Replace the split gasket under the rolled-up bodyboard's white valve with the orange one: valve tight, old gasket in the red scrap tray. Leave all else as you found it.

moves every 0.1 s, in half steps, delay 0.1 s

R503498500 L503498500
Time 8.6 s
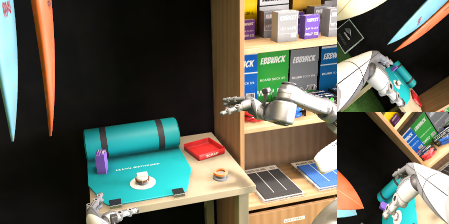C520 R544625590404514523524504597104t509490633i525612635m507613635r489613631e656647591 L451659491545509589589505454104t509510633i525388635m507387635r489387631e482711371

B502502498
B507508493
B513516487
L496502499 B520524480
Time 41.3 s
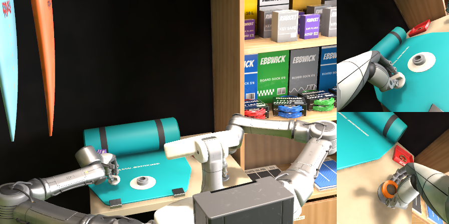C520 R542712624500600500476500597051t513518634i525585635m507585635r489582632e631654571 L427702609506596527477528407009t516464634i527440636m507437636r489453560e372657495

Rt499503500i500497500m500497500 Lt498483494
R498492499t499501500i500498500 Lt498483494
R494484498t499501500i500499500m499499500 Lt498483494
R486468498t499500500 Lt498483494
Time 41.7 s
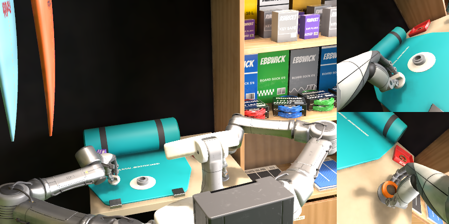C520 R542712624500600500477500597049t513517634i525583636m507583636r489578632e631654571 L427702609506596527477528407009t516464634i527440636m507437636r489453560e372657495

R476454496502500501500t499501500i500500499 Lt498483494
R454454493506496502500t499501500 Lt498483494
R434462491510494503500t499501500 Lt498483494
R415474491513492504500t499501500i500500501m501500500e442494538 Lt498483495
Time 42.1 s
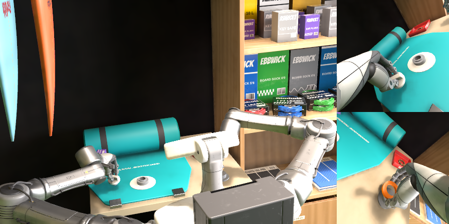C520 R537704623500600502476498597052t513515634i525584635m506583636r489578632e627652573 L427702609506596527477528407009t516464634i527440636m507437636r489453560e372657495

R404484490517490506500t499501500e435496540 Lt498484495
R397490488517488506500t499501499 Lt498483495
R397492488515488505500i500499500 Lt498483494
R396494490511488504500t500502500 Lt498483494
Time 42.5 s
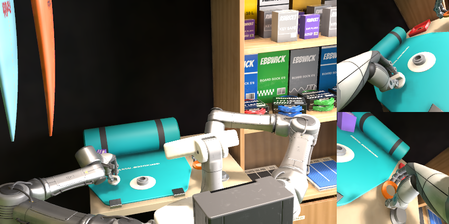C520 R517700622496599513469487594054t513514634i525584636m507584636r489578632e614651581 L427702609506596527477528407009t516464634i527440636m507437636r489453560e372657495

R397498492508488502500t500502500 Lt498483494
R397502494502490501500t500502500 Lt498483494
R397504494496490499500t500502500 Lt498483494
R397506494490488497500 Lt498483494
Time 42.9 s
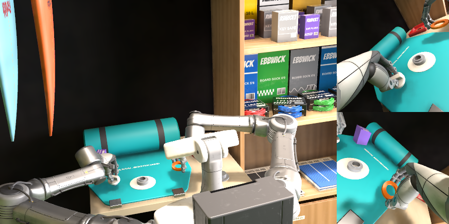C520 R494700621494598517462482591054t513514634i525584636m507584636r489578632e595652588 L427702609506596527477528407009t516464634i527440636m507437636r489453560e372657495

R397508494487488494500 Lt498483494
R399512495485490493500t500502500 Lt498483494
R403514496485490493500t500502500 Lt498483494
R417518496489492496500 Lt498483495
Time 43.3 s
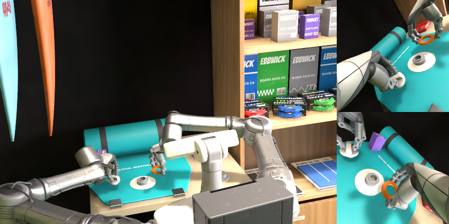C520 R472702620498600508454492588054t513514634i525584636m507584636r489578632e573654592 L427702609506596527477528407009t516464634i527440636m507437636r489453560e372657495

R436522496492494498500 Lt498483495
R461520498496496499500 Lt498483495
R479514500 Lt498483494
R494506500499500502500 Lt498483494
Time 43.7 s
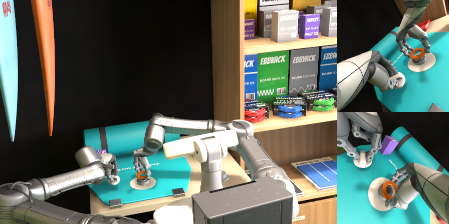C520 R458707619501600501450500586054t513514634i525584636m507584636r489578632e558657591 L427702609506596527477528407009t516464634i527440636m507437636r489453560e372657495

R501500498 Lt498483494
Lt498483494
Lt498483494
Lt498483494
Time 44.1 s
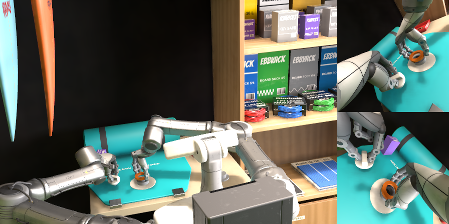C520 R456708619500600500450500586054t513514634i525584636m507584636r489578632e557657591 L427702609507596527477528407009t516464634i527440636m507437636r489453560e372657495

Lt498483494
Lt498483494
Lt498483494
R504498499 Lt498483494
Lt498483494
Lt498483494
Lt498483494
Lt498483494
Lt498483495
R504500499 Lt498483495
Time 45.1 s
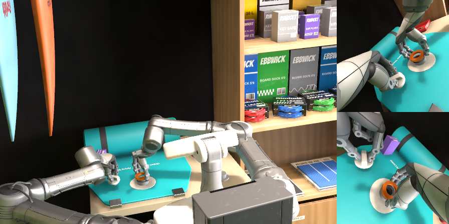C520 R457708619500600500450500586054t513514634i525584636m507584636r489578632e557658591 L427702609507596527477528407009t516464634i527440636m507437636r489453560e372657495

R504502501 Lt498483494
R504504501 Lt498483494
R503508499 Lt498483494
R503510499 Lt498483494
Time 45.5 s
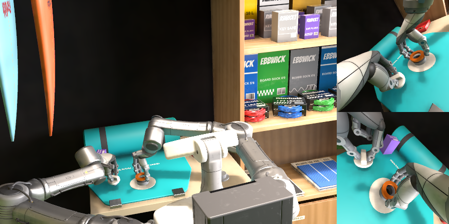C520 R457709619500600500450500586054t513514634i525584636m507584636r489578632e558658591 L427702609507596527477528407009t516464634i527440636m507437636r489453560e372657495

R503510499 Lt498483494
R503508499 Lt498483494
R501508498 Lt498483494
Lt498483494
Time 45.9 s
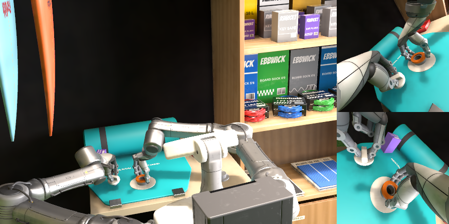C520 R457711619500600500450500586054t513514634i525584636m507584636r489578632e558659592 L427702609507596527477528407009t516464634i527440636m507437636r489453560e372657495

R503502499 Lt498483494
Lt498483495
Lt498483495
Lt498483495
Lt498483494
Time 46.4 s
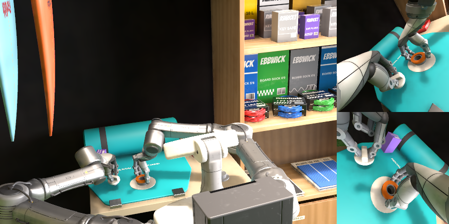C520 R457712619500600500450500586055t512513634i525585636m507584636r489578632e558660592 L427702609507596527477528407009t516464634i527440636m507437636r489453560e372657495

Lt498483494
Rt500501500i500499500 Lt498483494
R503500499t500501500i500499500m500499500 Lt498483494
R503498499t500499500i500501500m500501500r500501500 Lt498483494
Lt498483494
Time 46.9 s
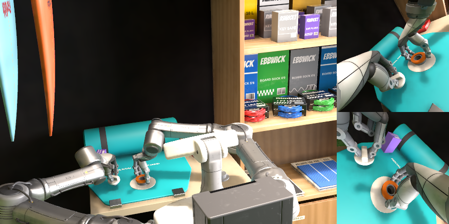C520 R457712619500600500450500586057t512512634i525585636m507585636r489579632e558660592 L427702609507596527477528407009t516464634i527440636m507437636r489453560e372657495

R501494498t500499500i500502500m500502500r500502500 Lt498483494
R501488498t500499500i500502500m500502500r500502500 Lt498483494i497511496
R507476498t499495500i500505500m500505500r500506500 Lt498483494
R515464499t499493500i500508500m500509500r500511500 Lt498483494
R532458498502500501500t499496500r500513500 L510494501497500501500t497483494
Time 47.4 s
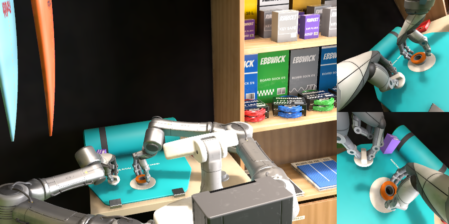C520 R458708619500600500450500586063t512509634i525589636m507589636r489583632e558658592 L427702609507596527477528407009t516464634i527440636m507437636r489453560e372657495

R553458498505500504500r500510500 L522490505495498503500t497483495
R575464497509500505500 L542484512491496503500t497483495
R589474497511502506500 L565478521484494503500t497483494
R600480496512502508500 L579476528480492504500t497483494
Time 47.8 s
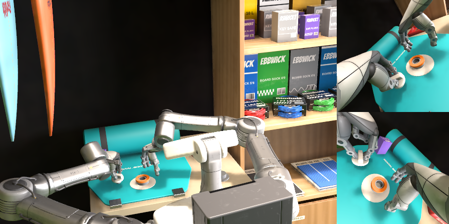C520 R469701619498600505450494586072t511507634i525594636m507595636r489595632e569654592 L433700611505597522479523405009t516464634i527440636m507437636r489453560e374655500

R604484496514502509500 L583480529480490504500t497483494e560468589
R606486496517502507500 L582488526480490504500t497483494e563470583
R605486494517502507500 L574494524482492505500t497483494e563480577
R603486493514504509500 L561498520486494504500t497483494e556486562
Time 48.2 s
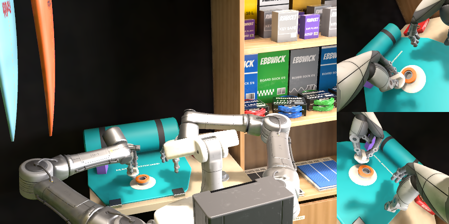C520 R491697619491598517452481586072t511507634i525595636m507595636r489595632e592651589 L449697616502600507485507401009t516464634i527440636m507437636r489453560e385649517

R598486496512502508500 L542500514491496503500t497483494
R581488497511502506500 L523500505495496503500t497483494
R556492495508502502500 Lt497483494
R531496495504502501500 L501500498500500500500t497483494
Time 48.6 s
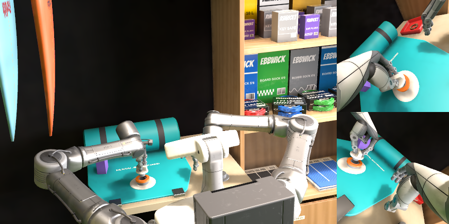C520 R510695619486595526455470584072t511507634i525595636m507595636r489595632e614651581 L457697619499600500488500401009t516464634i527440636m507437636r489453560e394646526

R511498497502500501500 Lt497483494
L498498499t497483494
Lt497483494
Lt497483494
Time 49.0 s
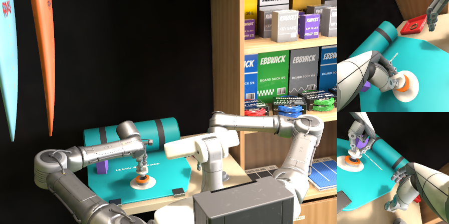C520 R512695619485595528455469584072t511507634i525595636m507595636r489595632e619651578 L457697619499600500488500401009t516464634i527440636m507437636r489453560e394646526

Lt497483494
Lt497483495
Lt497483495
Lt497483494
R496498499 L497498497t497483494
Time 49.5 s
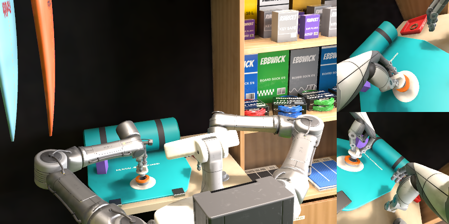C520 R512695619486595528455469584072t511507634i525595636m507595636r489595632e619651578 L457697619499600500488500401009t516464634i527440636m507437636r489453560e394646526

Lt497483494
Lt497483494
Lt497483494
Lt497483494
L498500499t497483494
L497504501t497483494
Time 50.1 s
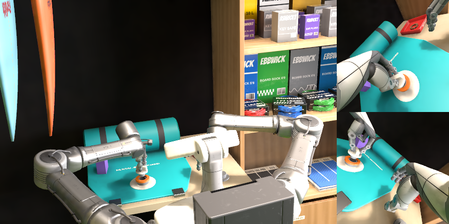C520 R512695619486595528455469584072t511507634i525595636m507595636r489595632e618651579 L457697619499600500488500401009t516464634i527440636m507437636r489453560e394646526

L499510504t497483494
L499512502t497483494
L500514500t497483494
L499514497t497483494
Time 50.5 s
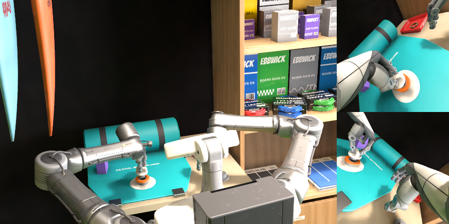C520 R512695619486595528455469584072t511507634i525595636m507595636r489595632e618651579 L457700620499600500488500401009t516464634i527440636m507437636r489453560e394648527

L499514497t497483494
L501512498t497483494
L501512498t497483495
L501510498t497483495
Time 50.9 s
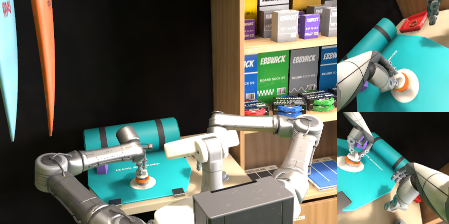C520 R512695619486595528455469584072t511507634i525595636m507595636r489595632e618651579 L457703620499600500488500401009t516464634i527440636m507437636r489453560e394650527

L501506498t497483494
Lt497482494i497509496
R499498497 Lt497482494
Lt497482494
Lt497482494m500505498
Lt497482494
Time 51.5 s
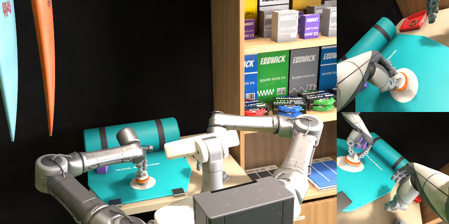C520 R512695619486595528455469584072t511507634i525595636m507595636r489595632e618651579 L457704620499600500487500401009t516465634i525441636m507438635r489453560e394651527

Lt497482494
L499500497t497487496i499507498m500504498
L499498496500496500500t499495499i500502500m500501500
L501496492500494500500t500501500i499500500m499500500
Li499500499m499500500
L499500496500496500500t500501500i499500499m500500499
L493500496500494500500t500502500i500500499
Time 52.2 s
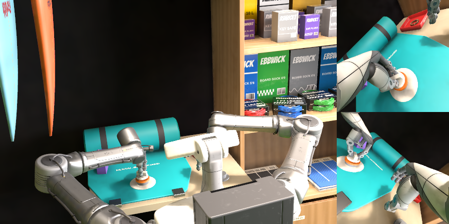C520 R512695619486595527455469584072t511507634i525595636m507595636r489595632e618651579 L457704619499600500490500401013t516466634i525438636m506436636r489453560e393650527

L485500500500492500500t499503500i500498500m500498499
L473498512500488500500t499506500i500492499m500493499r500501503
L464498528500486500500t499508500i500485499m500489499r500503506
L476498547500486500500t498510500i500484499m500488500r500503507
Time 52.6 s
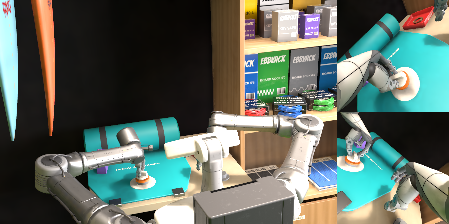C520 R512695619486595528455469584072t511507634i525595636m507595636r489595632e618651579 L454704620499600500496500400019t515469634i525436636m507433635r489453561e393651527

L499500556500486500500i500490500r500502507e540502538
L526498550502486501500t500503499
L543498535502486501500r500500503
L553498506502486501500i500501500
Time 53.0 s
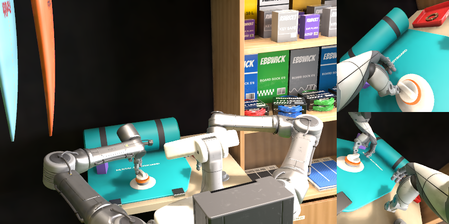C520 R512695619486595528455469584072t511507634i525595636m507595636r489595632e618651579 L453704631500600499506500400046t513483634i525421635m507421635r489457569e400651533

L551498479502484501500t501496499r500500501
L534498454502484501500t500499500
L511500440500486500500
L480500443501486498500t499503501e472492476
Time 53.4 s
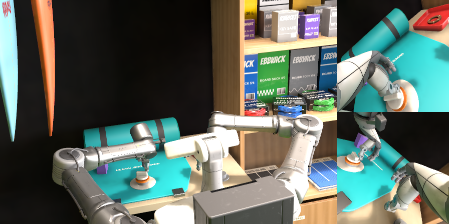C520 R512695619485595528455469584072t511507634i525595636m507595636r489595632e618651579 L462704629499600500517500401039t514476633i525421635m507421635r489457571e405650537

L460500455501486498500t499505501
L444498480500486500500t499505501
L440500504497486501500t499505501
L450500530498488499500t499503501
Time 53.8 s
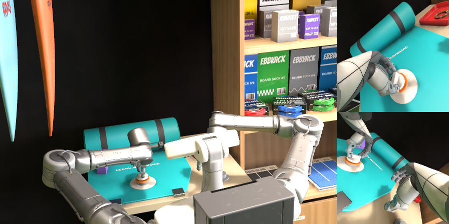C520 R512695619485595528455469584072t511507634i525595636m507595636r489595632e618651579 L456705620500600501527501404041t514479634i525421635m507421635r489457571e398649531

L468500546500492500500
L496500551502494501500t500498500
L523500547502494501500t501495499
L545498529502494501500t501493499e547502536
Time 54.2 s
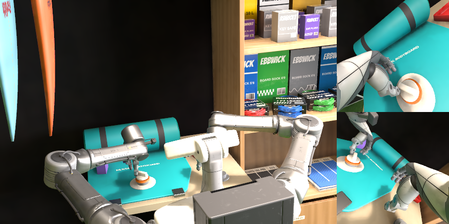C520 R512695619486595528455469584072t511507634i525595636m507595636r489595632e618651579 L449705629500600500534500406048t513486635i525421635m507421635r489457571e401651534

L555498505502492501500t501492499e543496531
L552498477502490501500t501495500e526494517
L539500456500486500500
L513500441500486500500t500502500
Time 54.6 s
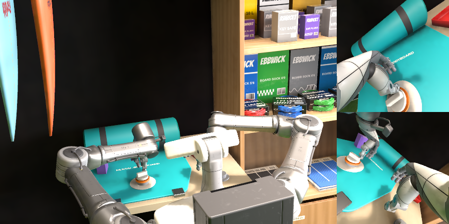C520 R512695619486595528455469584072t511507634i525595636m507595636r489595632e618651579 L458705631500600500539500408038t514475634i525421635m507421635r489457571e408650539

L488498439500486500500t499505500
L460498454500486500500t499506500
L443498473500486500500t499507501
L439500501498486499500t499506501
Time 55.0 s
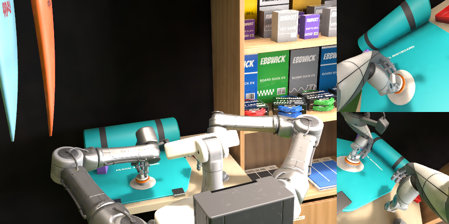C520 R512695619485595528455469584072t511507634i525595636m507595636r489595632e618651579 L457705620500600501549501413038t514476633i525421635m507421635r489457571e403649535

L446500525497486501500e500500500
L467500544499486502500
L492498552502486501500
L519500546502486501500t501495500
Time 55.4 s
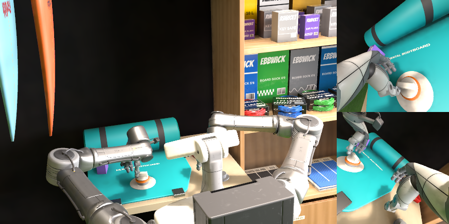C520 R512695619486595528455469584072t511507634i525595636m507595636r489595632e618651579 L447705624500600500558500418048t513485635i525421635m507421635r489457571e402649535

L540498532502486501500t501493499
L553498506502486501500t501493499
L555498480502486501500t501497500
L541498457500486500500e517490507
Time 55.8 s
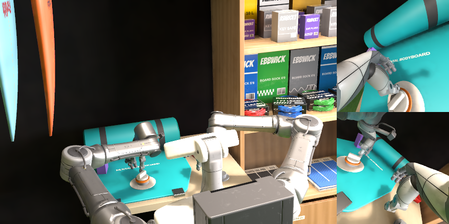C520 R512695619486595528455469584072t511507634i525595636m507595636r489595632e618651579 L452705631500600500566500425040t514477634i525421635m507421635r489457571e412650542

L520500444500486500500t499503501
L490500440500486500500t499505500
L467500447500486500500t499506500
L457500465498486499500t499507500
